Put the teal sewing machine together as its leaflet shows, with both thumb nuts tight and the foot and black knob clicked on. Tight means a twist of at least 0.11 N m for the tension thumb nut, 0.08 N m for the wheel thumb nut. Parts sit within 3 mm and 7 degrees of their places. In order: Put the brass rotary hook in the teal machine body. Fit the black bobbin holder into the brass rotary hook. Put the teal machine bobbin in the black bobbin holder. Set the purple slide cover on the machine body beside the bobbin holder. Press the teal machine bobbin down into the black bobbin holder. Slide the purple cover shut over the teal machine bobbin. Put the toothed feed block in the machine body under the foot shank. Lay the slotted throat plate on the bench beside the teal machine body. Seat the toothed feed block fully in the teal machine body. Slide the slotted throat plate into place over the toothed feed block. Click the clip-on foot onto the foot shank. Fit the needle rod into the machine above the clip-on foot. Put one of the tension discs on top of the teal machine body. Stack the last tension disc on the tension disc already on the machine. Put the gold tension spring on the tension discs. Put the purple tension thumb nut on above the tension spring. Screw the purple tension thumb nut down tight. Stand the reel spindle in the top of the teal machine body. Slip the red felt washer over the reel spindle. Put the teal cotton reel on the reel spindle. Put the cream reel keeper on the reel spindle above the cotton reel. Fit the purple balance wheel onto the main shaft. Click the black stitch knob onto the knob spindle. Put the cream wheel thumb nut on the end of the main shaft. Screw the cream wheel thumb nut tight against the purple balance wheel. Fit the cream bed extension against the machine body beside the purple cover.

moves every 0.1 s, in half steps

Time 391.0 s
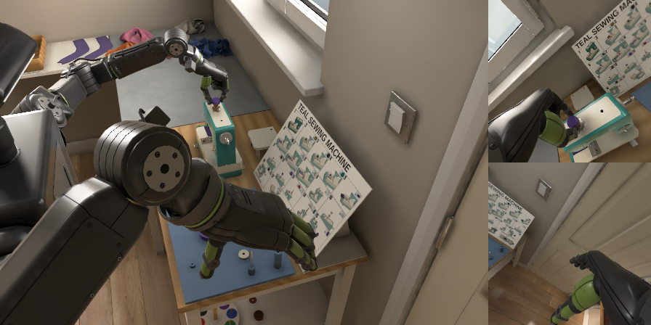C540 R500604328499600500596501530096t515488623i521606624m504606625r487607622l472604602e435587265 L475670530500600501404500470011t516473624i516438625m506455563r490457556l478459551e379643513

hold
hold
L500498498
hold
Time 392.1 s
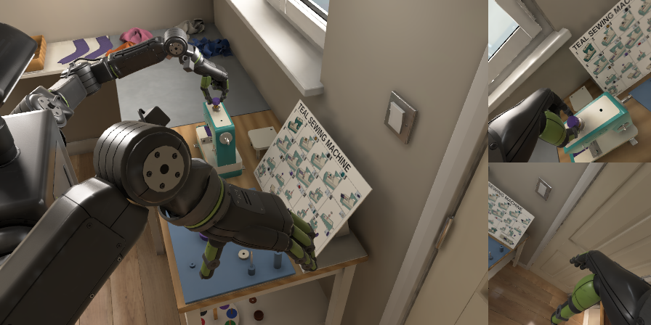C540 R501604328499600500596501530096t515488623i521606624m504606625r487607622l472604602e435587265 L475670530500600500403500477011t516472624i515438625m506455563r490457556l478459551e379643513

L498496498500546500500
L498498498500562500500
L498498498500572502500
L498498498500576502500
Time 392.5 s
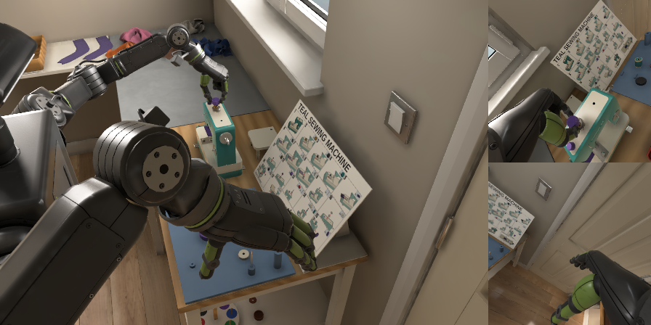C540 R500604328499600500596501530096t515488623i521606624m504606625r487607622l472604602e435587265 L474670530500600500402500520010t516472624i515438626m506455563r490457556l478459551e385645513

L498498498500574500500
L498496498500566500500
L498496498500554500500
L498496498502532500500
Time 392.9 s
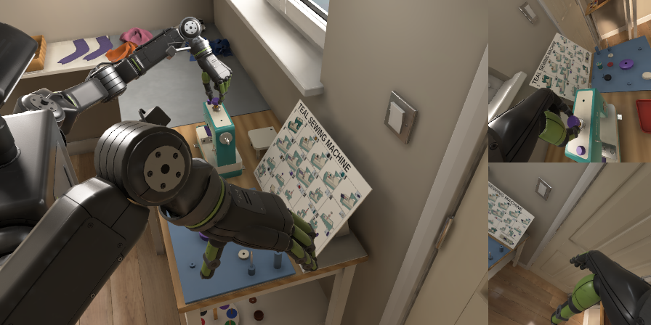C540 R501604328499600500596501530096t515488623i521606624m504606625r487607622l472604602e435587265 L474670530500600500423500564011t516472624i515438626m506455563r490457556l478459551e399645511

L498498498502512500500
hold
hold
Lt501484496i503515495
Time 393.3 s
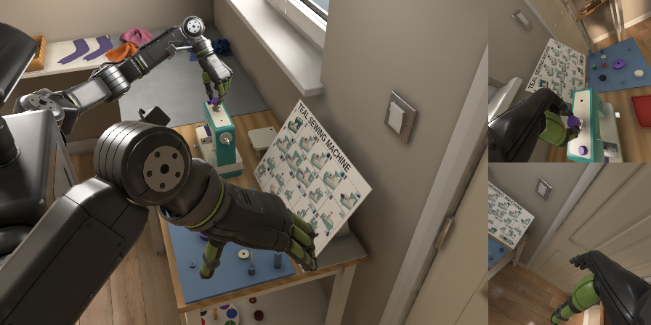C540 R501604328499600500596501530096t515488623i521606624m504606625r487607622l472604602e435587265 L474670530500600500427499568011t516472624i515439626m506455563r490457556l478459551e400645511

Lt500495499i501505499
Lt500501500i500499500
Lt500503500i499497500
Lt500504500i499495500
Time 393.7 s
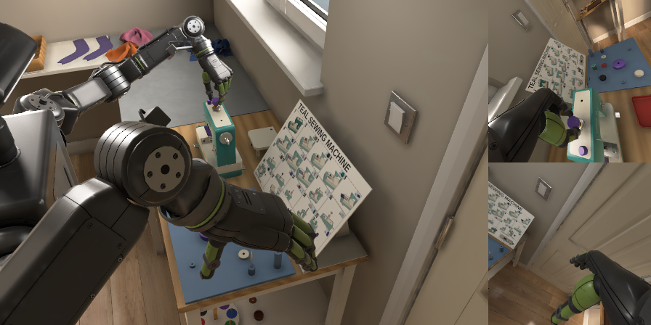C540 R501604328499600500596501530096t515488623i521606624m504606625r487607622l472604602e435587265 L475670530499600500427499568014t516475625i515437626m506455563r490457556l478459551e400645511

Lt500506499i500490499m500501505r500502504l500500503
Lt499504500i500493500m500501504l500501503
Lt499500500m500501508r500502507l501502506
L496496499500498500500m500500506r500500504
